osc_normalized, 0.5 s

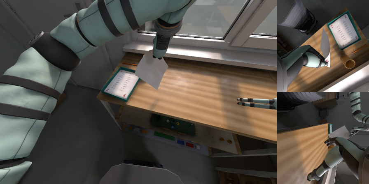R 455 -412 128, 57 0 -82, -1 100 0, 81, tips 13 -19 99, 18 98 99, 3 98 100. L 583 -23 264, 87 -2 -50, 50 -1 87, 0, tips 13 -38 105, 13 -47 105, 5 -37 57. Base. Head 6 36. Camera 235 8 451, 59 9 -80, 10 -99 -3

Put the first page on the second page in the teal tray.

[-0.001, -0.003, -0.001, 0.000, 0.000, 0.000, -1.00, 0.000, 0.000, 0.000, 0.000, 0.000, 0.000, 0.000, 0.000, 0.000, 0.251, 0.662, 0.001, -0.002, 0.004, -0.401, 1.00, 0.000, 0.000, 0.000, 0.000, 0.000, 0.000, 0.000, 0.000, 0.000, 0.000, 0.000, 0.000, 0.000, 0.000]
